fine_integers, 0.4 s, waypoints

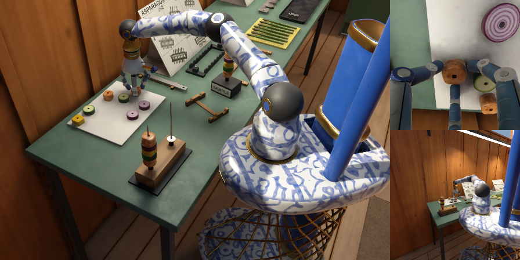R 413 -487 838, 0 0 -100, 93 36 -1, 42, tips 0 -28 147, 26 15 147, -26 15 147. Base. Camera 518 673 1676, -22 -70 -68, -96 27 3
41322,-48664,83766,-17775,-25889,82,4250,0,-2835,14682,2563,1493,14722,-2563,1506,14676,0,0,0

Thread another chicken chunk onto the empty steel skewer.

41359,-48703,83327,-17790,-25910,89,1799,0,-1692,14301,1189,687,14195,-1232,750,14198,-2,-11,4
